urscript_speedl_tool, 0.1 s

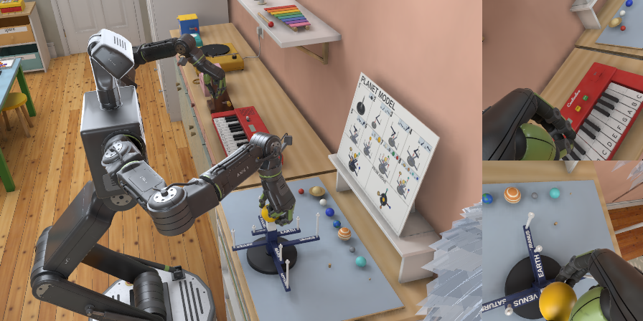R 41 843 1031, -37 89 28, 72 46 -52, 46, tips 13 16 124, 24 76 125, 7 76 125, -10 41 56, -22 41 51. L -141 787 1690, 0 100 0, -98 0 20, 0, tips 15 -43 124, 24 -51 125, 5 -51 125, -10 -41 61, -22 -40 55. Base. Camera 1802, -3 54 84, 100 5 0

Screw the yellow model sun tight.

speedl(in_tool([-0.009, -0.002, 0.003, 0.03, 0.98, 2.01]), a=5) # right
rq_move(174) # right
set_thumb([0.000, 0.000, 0.000]) # right
set_index([0.000, 0.000, 0.000]) # right
set_middle([0.000, 0.000, 0.000]) # right
set_ring([0.000, 0.000, 0.000]) # right
set_little([0.000, 0.000, 0.000]) # right
speedl(in_tool([0.000, 0.000, 0.000, 0.00, 0.00, 0.00]), a=5) # left
rq_move(254) # left
set_thumb([0.000, 0.000, 0.000]) # left
set_index([0.000, 0.000, 0.000]) # left
set_middle([0.000, 0.000, 0.000]) # left
set_ring([0.000, 0.000, 0.000]) # left
set_little([0.000, 0.000, 0.000]) # left
set_base([0.000, 0.000, 0.00])
